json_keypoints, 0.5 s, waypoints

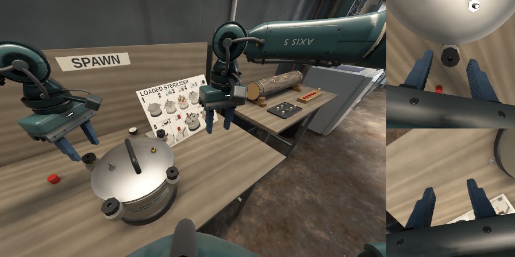R 417 -93 249, -1 0 -100, -27 96 0, 47. L 373 272 225, 0 0 -100, -97 23 0, 50. Base. Camera 116 -5 475, 80 -4 -61, -5 -100 0
{"right": {"points": [418.5, -93.3, 369.5, 426.5, -125.5, 249.4, 408.2, -61.2, 249.6]}, "left": {"points": [372.9, 272.1, 345.1, 338.6, 280.2, 225.2, 406.5, 264.0, 225.1]}, "base": [0.0, 0.0, 0.000]}

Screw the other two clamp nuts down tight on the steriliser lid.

{"right": {"points": [388.4, -56.4, 372.1, 418.7, -68.7, 251.9, 356.5, -44.4, 252.3]}, "left": {"points": [376.7, 282.0, 338.8, 341.3, 282.0, 219.0, 411.1, 282.3, 218.7]}}
